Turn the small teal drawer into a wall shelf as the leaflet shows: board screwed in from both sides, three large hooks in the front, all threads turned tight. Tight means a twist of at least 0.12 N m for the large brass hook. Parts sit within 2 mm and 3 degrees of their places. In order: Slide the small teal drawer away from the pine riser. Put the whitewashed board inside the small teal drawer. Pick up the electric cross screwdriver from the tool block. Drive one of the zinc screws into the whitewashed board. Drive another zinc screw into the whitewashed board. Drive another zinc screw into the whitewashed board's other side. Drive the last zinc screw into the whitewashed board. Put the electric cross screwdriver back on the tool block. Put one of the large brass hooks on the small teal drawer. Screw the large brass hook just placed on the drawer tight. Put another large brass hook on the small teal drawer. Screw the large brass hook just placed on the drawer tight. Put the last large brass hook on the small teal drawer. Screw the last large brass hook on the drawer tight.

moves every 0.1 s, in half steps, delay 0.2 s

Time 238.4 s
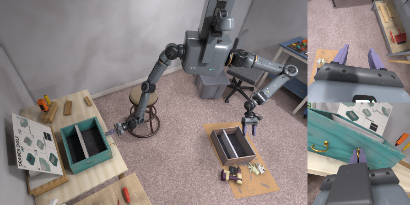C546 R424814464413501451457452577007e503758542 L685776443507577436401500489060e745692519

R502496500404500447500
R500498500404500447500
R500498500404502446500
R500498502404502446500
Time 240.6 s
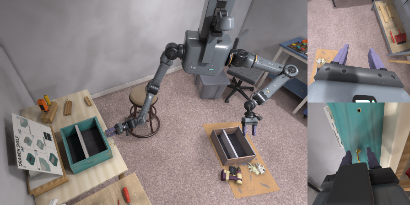C546 R424814464413500451500600501047e513763545 L685776443507577436401500489060e745692519

R500498500585500549500
R498498500594500553500
R500500500594500553500
R500500500594500553500
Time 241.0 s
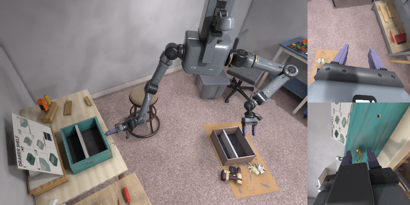C546 R424814464413500451469578555047e509761544 L685776443507577436401500489060e745692519

R500500500594500553500
R500500500593500551500
R500500500593500551500
R500502500594500553500
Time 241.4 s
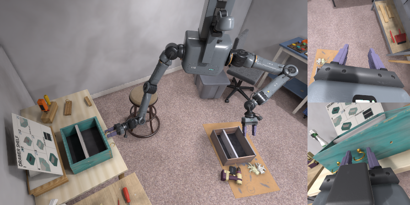C546 R424814464413500451452516586047e507760543 L685776443507577436401500489060e745692519

R500500500594500553500
R500500500594500553500e482488492
R498500500594500553500
R498498500594500553500
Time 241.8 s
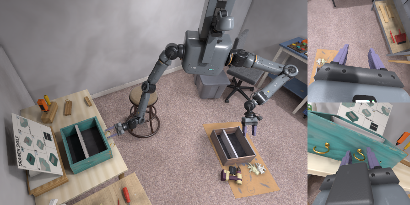C546 R424814464413500451465429562047e502757542 L685776443507577436401500489060e745692519

R502500500593500551500
R500500500593500551500
R498500498594500553500
R500500498594500553500
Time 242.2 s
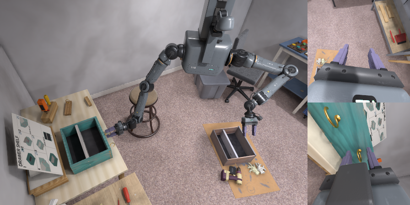C546 R424814464413501451497400505047e500756541 L685776443507577436401500489060e745692519

R502500500594500553500
R500500500594500553500
R500500500593500551500e478482495
R500500500593500551500
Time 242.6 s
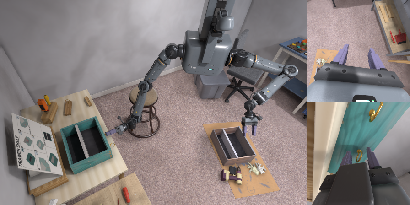C546 R424814464413500452534429438047e497754540 L685776443507577436401500489060e745692519

R498498500594500553500
R500502500596498553500
R500500500596500553500
R500500500594500553500
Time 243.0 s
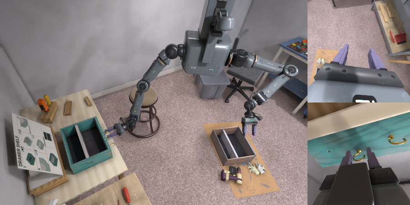C546 R424814464412500452548505413047e493750539 L685776443507577436401500489060e745692519

R500500498593500551500
R500500500593500551500
R500500500593500551460
R500500500594500553460e481472480
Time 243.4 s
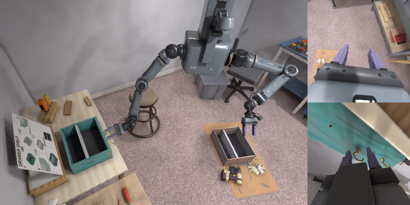C546 R424814464412500452531577445047e490746537 L685776443507577436401500489060e745692519

R500500500572500539460
R498498498533500517500
R500500500507500505467
R502502500500500500500
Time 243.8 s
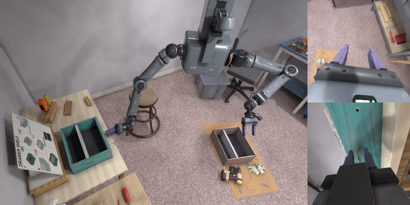C546 R424814464412500452500600500026e486741533 L685776443507577436401500489060e745692519

hold
hold
hold
R502502500460500476500
R502502500418500453500
